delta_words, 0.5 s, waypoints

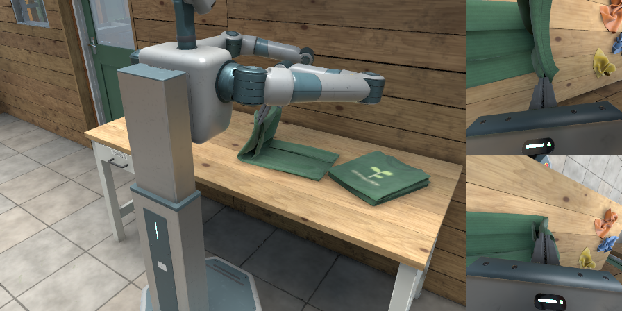R 97 631 1500, -35 91 22, -77 -41 49, 2. L 222 630 1702, -34 91 22, -77 -41 48, 2. Base. Camera 1648, -1 47 88, 100 3 0

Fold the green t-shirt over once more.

R left 3 away 2 tipaway 0 close 1 L left 3 away 3 tipaway 0 close 2 B503455501
